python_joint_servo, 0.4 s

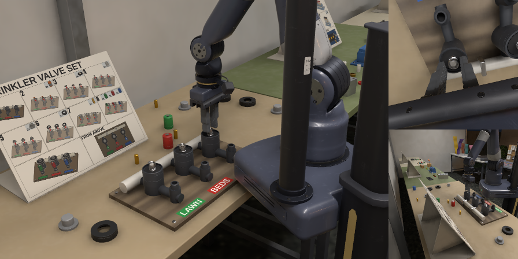R joints -31 25 120 0 35 4, 316 156 102, 0 0 -100, -45 89 0, 25. Torso joints 541. Base. Camera -694 640 646, 82 -36 -44, -42 -91 -5
arm.servo_j([-0.546, 0.445, 2.086, -0.001, 0.607, 0.078])
arm.gripper.move(0.025)
torso.move(0.541)
base.move(0.000, 0.000, 0.000)

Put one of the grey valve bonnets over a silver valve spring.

arm.servo_j([-0.328, 0.393, 2.072, 0.000, 0.672, -0.140])
arm.gripper.move(0.044)
